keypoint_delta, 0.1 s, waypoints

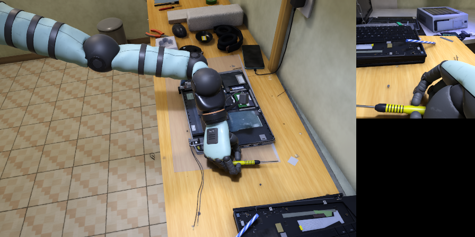R 114 595 379, 50 86 -9, -34 10 -94, 0, tips 15 34 108, 22 55 109, 5 43 69, -11 40 62, -27 38 56. Base. Camera 610, -6 73 69, 100 8 0

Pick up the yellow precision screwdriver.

R500495500500499499500499499t500503499i500498499m500500499r500500500l500501498 B500501500
